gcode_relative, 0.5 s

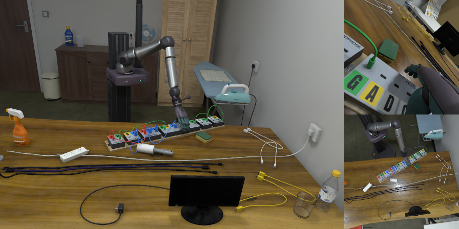R 590 203 801, 0 0 -100, 100 -3 0, 96, tips 15 -26 115, 21 119 116, 4 119 117, -12 119 114, -28 116 93. Base. Camera 1890 -715 1647, -76 48 -43, 51 86 7

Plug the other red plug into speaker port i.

G91 G1 X0.0 Y-0.1 Z-8.0
M100 (thumb) 0.2 -1.8 -0.8
M100 (index) 0.0 0.5 -0.1
M100 (middle) 0.0 -0.3 -0.4
